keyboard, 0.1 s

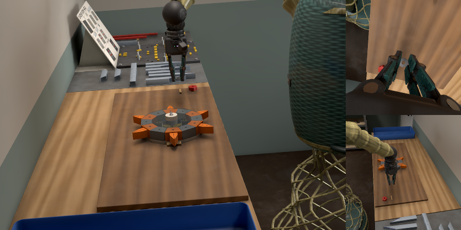R -19 591 1931, -1 100 1, -100 -1 -4, 19. Camera 704, -2 36 93, 100 6 0

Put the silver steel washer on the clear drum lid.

> a2 r1 s29 x5
